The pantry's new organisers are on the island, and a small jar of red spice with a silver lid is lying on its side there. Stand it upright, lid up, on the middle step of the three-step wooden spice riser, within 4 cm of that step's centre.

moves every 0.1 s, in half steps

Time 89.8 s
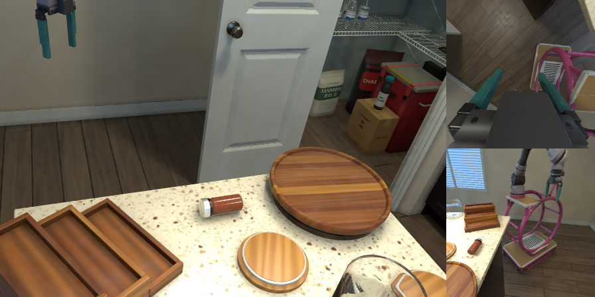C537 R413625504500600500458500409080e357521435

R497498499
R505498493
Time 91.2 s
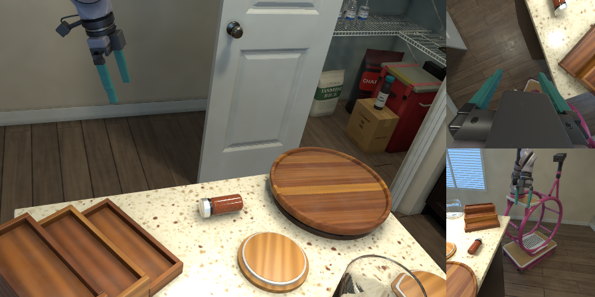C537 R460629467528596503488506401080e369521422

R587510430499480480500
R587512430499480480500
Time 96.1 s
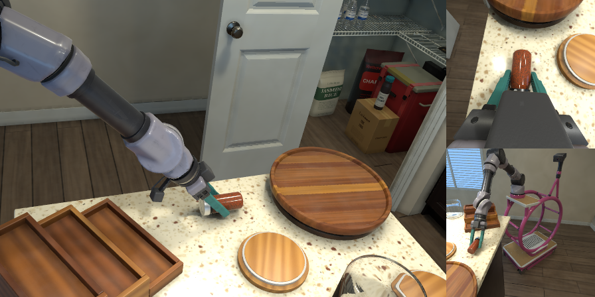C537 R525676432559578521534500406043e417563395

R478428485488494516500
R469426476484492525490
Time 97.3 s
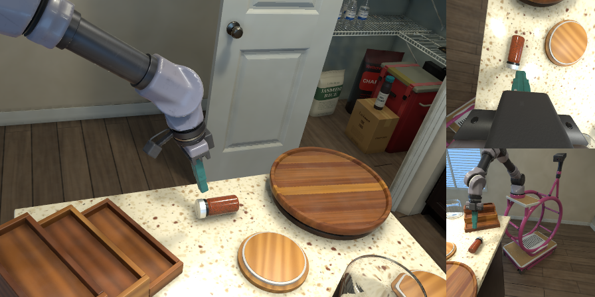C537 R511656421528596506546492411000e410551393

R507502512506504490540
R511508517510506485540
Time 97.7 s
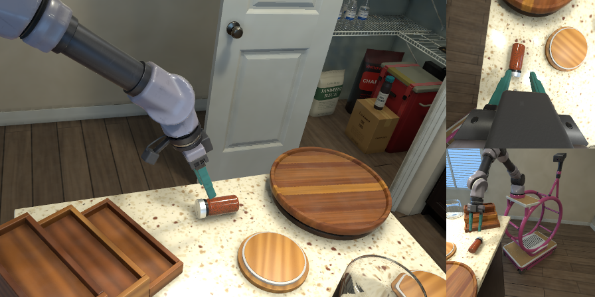C537 R514658425540591511540494409055e410550392

R517516518519512472540
R516518517519512472500
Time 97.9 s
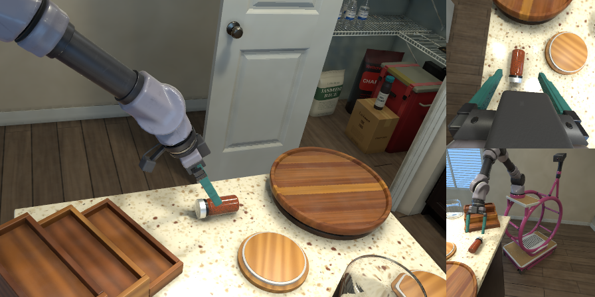C537 R516660427549586516536496407080e409550392

R511518517516510475500
R508514507513506482500
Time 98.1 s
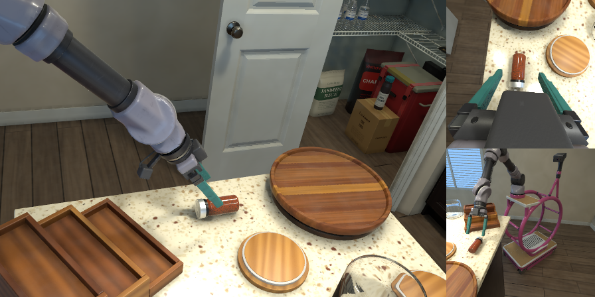C537 R517663428556581518532499405080e409550393

R504510507507504487500
R502506504
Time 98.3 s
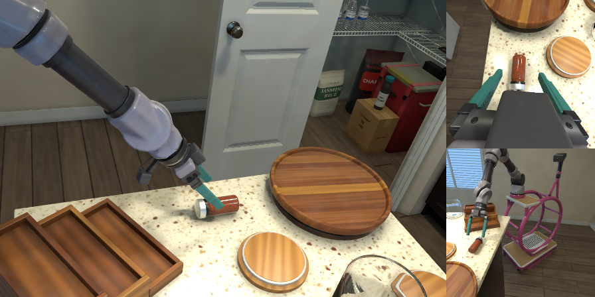C537 R518664428559578519531500405080e410550394

R501502506501500497500
R501500497
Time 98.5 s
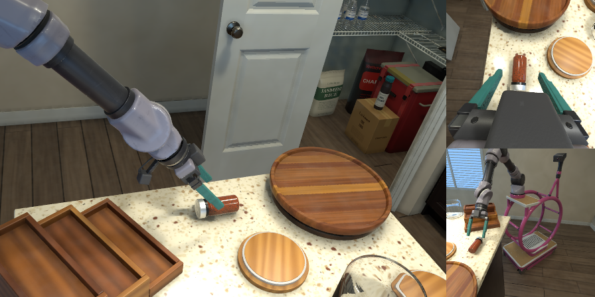C537 R518664428560578520531500405080e410551395

hold
hold
hold
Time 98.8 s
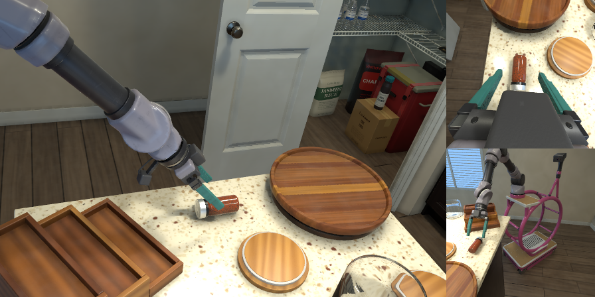C537 R518664428560578520531500405080e410551394

R502512504
R507528505500498500500
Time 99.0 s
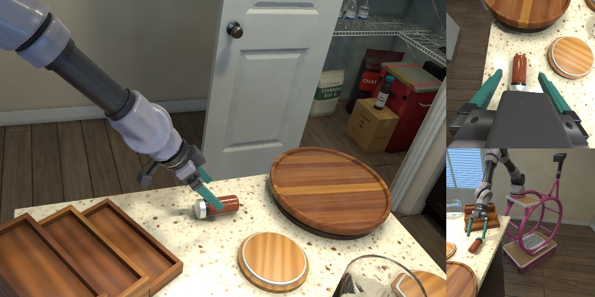C537 R519666429560578520532500405080e411551395

R514548509
R515556508500498500500
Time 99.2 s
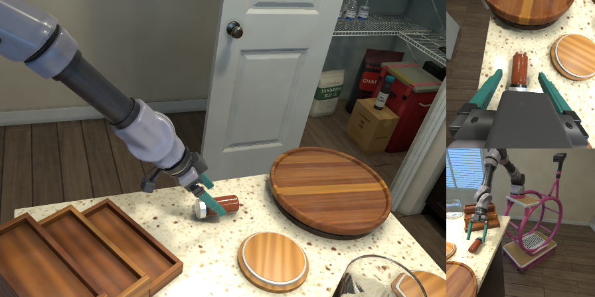C537 R521672430559578520532500405080e413555395

R512552509
R509536504499498498460
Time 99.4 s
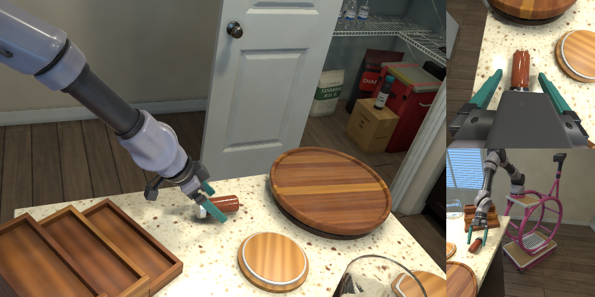C537 R522677430559578520533500406080e416560396

R505518504499500498460
R501508502500500500460
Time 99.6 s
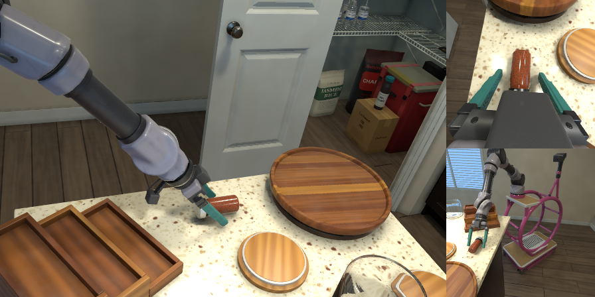C537 R523679431559578520533500406071e417563396

R499500503
R499498498500500500460
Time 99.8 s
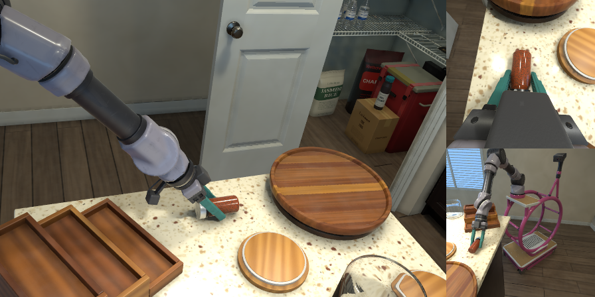C537 R523679430559578520533500406042e417563396

R498496501500500500490
R498496501500500500490
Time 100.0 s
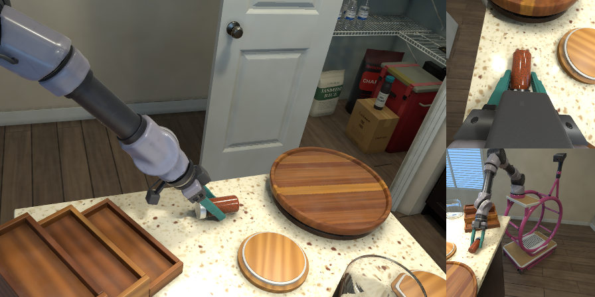C537 R523679430559578520533500406042e417563396

R498496501502500499490
hold
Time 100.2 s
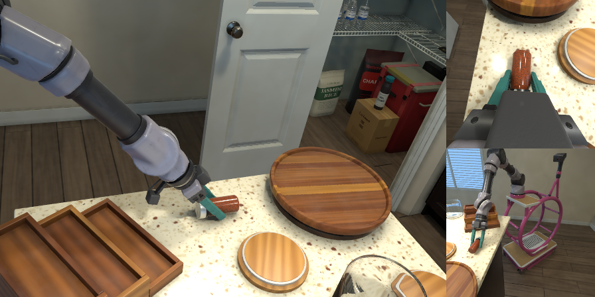C537 R523679431559578521533500406042e417563396

hold
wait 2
R497480499
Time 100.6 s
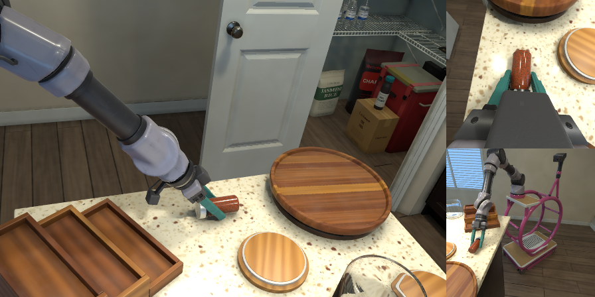C537 R523679431559578521533500406042e417563396

R495462498498500501500
R486440491493496508500
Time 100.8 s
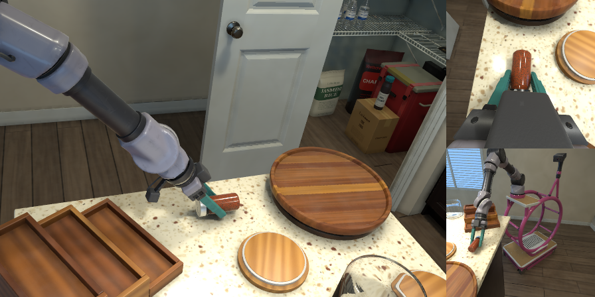C537 R523676430559578521533500406042e416561395

R476432485489494517500
R470428478484494525500
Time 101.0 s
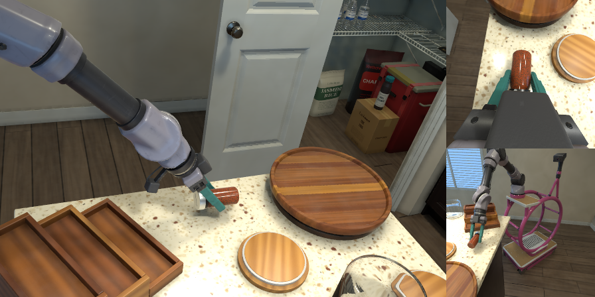C537 R521669429555582519535498406042e414556393

R464438476479492529500
R457448471479490532500
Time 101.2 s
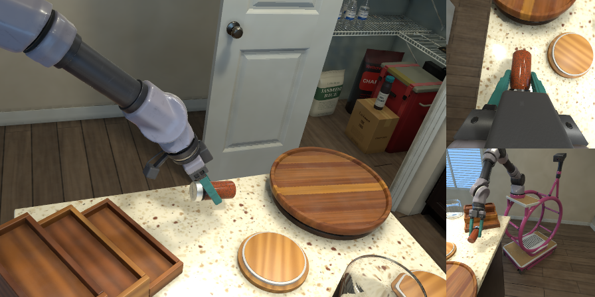C537 R517663426546588514538495408042e411553392

R453452464480490534500
R450456461480490534500
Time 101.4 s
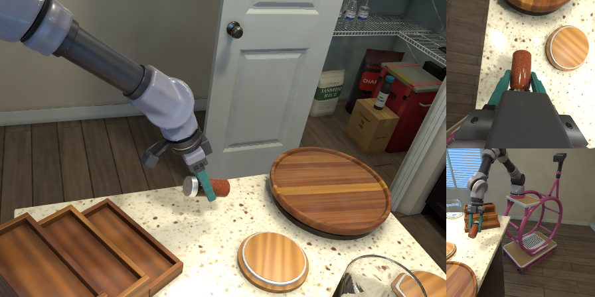C537 R513659423535593509542493409042e410551392

R446460459478490535500
R443466458477492533500
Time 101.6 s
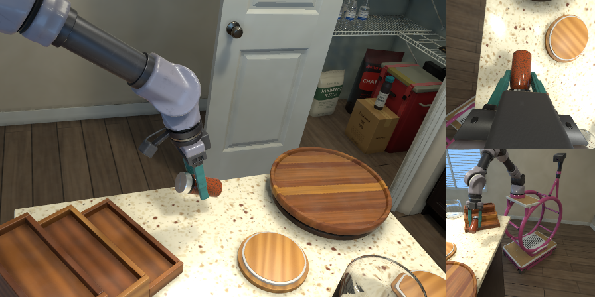C537 R508655418523597503546491412042e409549392

R441468457477492533500
R440472455478490535500
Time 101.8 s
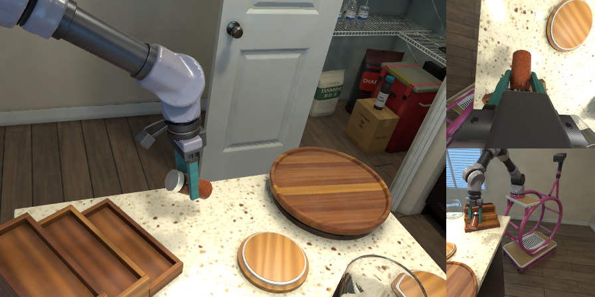C537 R502652414513599495550490414042e408548393

R439474453478490535500
R439478453478490535500
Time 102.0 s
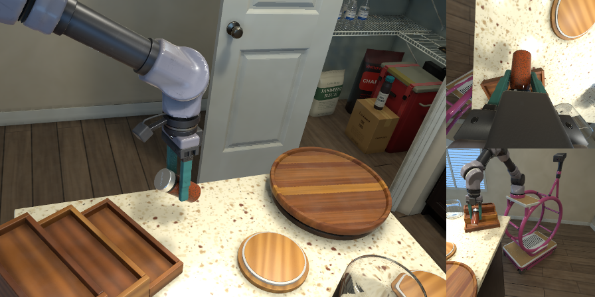C537 R496649409501599488554490417042e408548395

R438480452477490533500
R438484452477490533500
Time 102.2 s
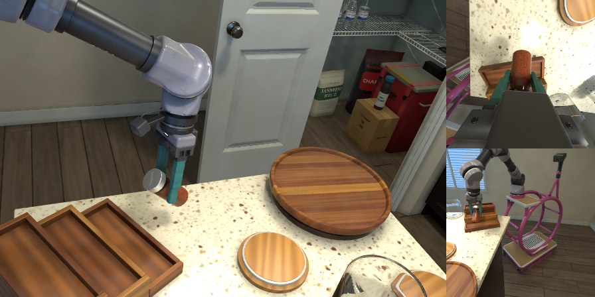C537 R490647404490598480558490419042e408549396

R438484452477492533500
R437486450478492535500
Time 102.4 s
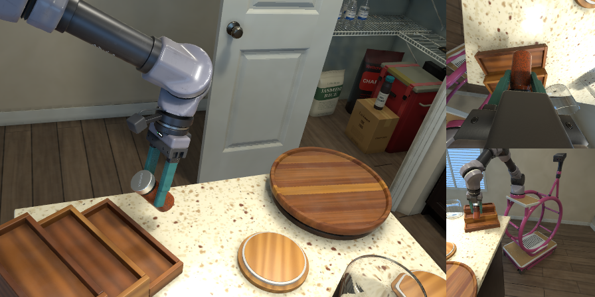C537 R484646399480594472562490422042e408549398

R437490450478490535500
R437492450478490535500
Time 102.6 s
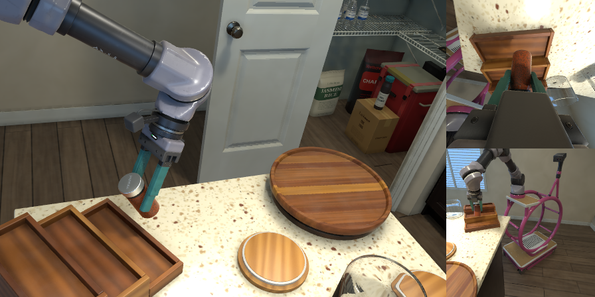C537 R478645394470589465566492425042e409550399

R437494450477490533500
R438496452477490533500
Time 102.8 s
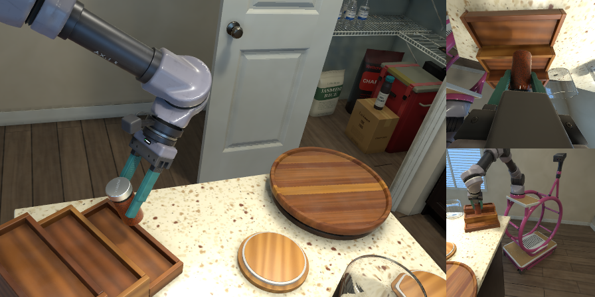C537 R472645389462582457569494428042e409551401

R440500453477490533500
R439508451480492531500
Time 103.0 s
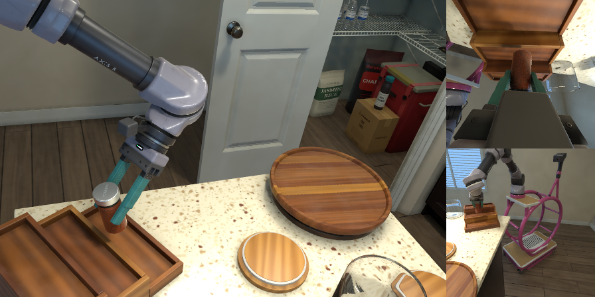C537 R466645384455573449572497431042e410552403

R443516453482494526500
R456522465488496516500
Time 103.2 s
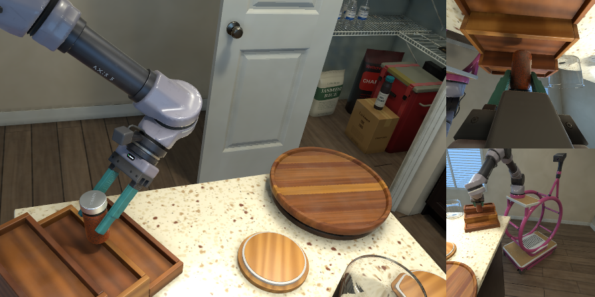C537 R460646379450566444574499433042e410553404

R473522480495498507500
R486514491
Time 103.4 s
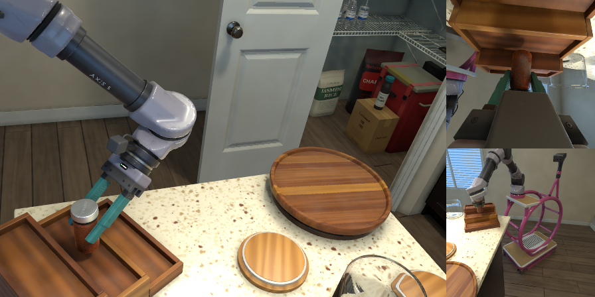C537 R457649376448563442575500433042e411554404

R494508497
hold
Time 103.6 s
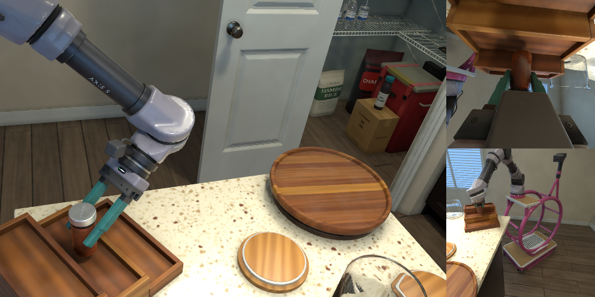C537 R457650376448563442575500433042e411554404

hold
hold
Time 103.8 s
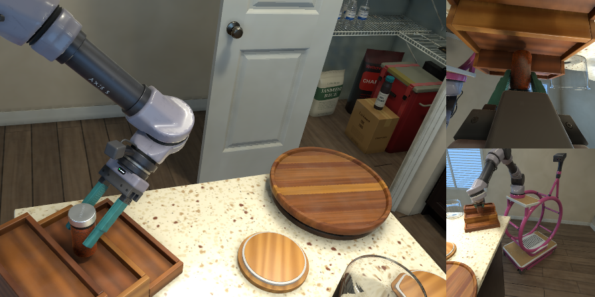C537 R457651376448563442575500433042e411554404

R497506504
R497516504
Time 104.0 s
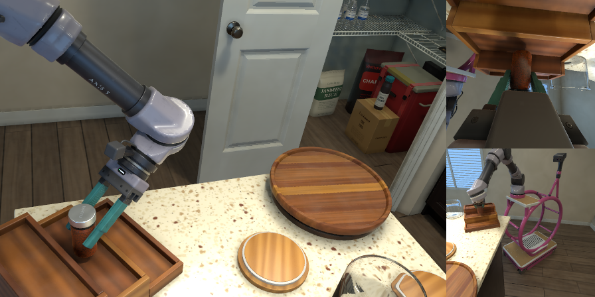C537 R456652376448563442575500433042e411554404

R497524504
R496524502
